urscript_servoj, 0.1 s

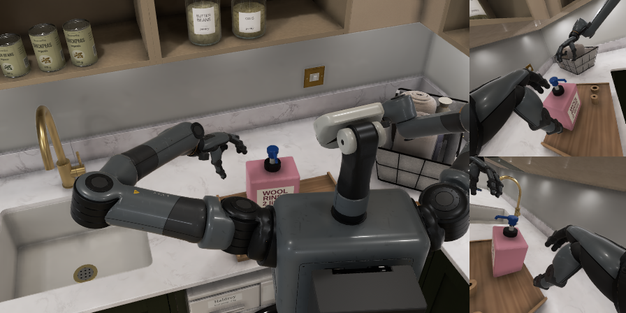R joints 101 68 -128 92 24 34 89, 623 -117 1153, -6 45 -89, 62 72 32, 71, tips 17 3 124, 27 90 125, 6 90 124, -13 40 67. L joints 77 113 -79 132 141 -27 -25, 481 222 1195, 5 -41 -91, -76 58 -30, 80, tips 17 2 124, 28 -95 125, 6 -95 125, -13 -40 66. Torso joints 789. Camera -619 228 2108, 78 -1 -63, -4 -100 -3
servoj([1.7699, 1.1822, -2.2296, 1.6019, 0.4239, 0.5891, 1.5461]) # right
rq_move(67) # right
set_thumb([0.017, 0.003, 0.124]) # right
set_index([0.027, 0.090, 0.125]) # right
set_middle([0.006, 0.090, 0.124]) # right
set_ring([-0.013, 0.040, 0.067]) # right
servoj([1.3462, 1.9707, -1.3826, 2.3043, 2.4599, -0.4785, -0.4415]) # left
rq_move(42) # left
set_thumb([0.017, 0.002, 0.124]) # left
set_index([0.028, -0.095, 0.125]) # left
set_middle([0.006, -0.095, 0.125]) # left
set_ring([-0.013, -0.040, 0.066]) # left
set_torso([0.789])

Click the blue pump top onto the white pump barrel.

servoj([1.7683, 1.1784, -2.2295, 1.5970, 0.4249, 0.5900, 1.5463]) # right
set_thumb([0.017, 0.003, 0.123]) # right
servoj([1.3410, 2.0482, -1.4106, 2.3120, 2.5840, -0.4748, -0.5459]) # left
set_thumb([0.017, 0.001, 0.124]) # left
set_index([0.028, -0.094, 0.125]) # left
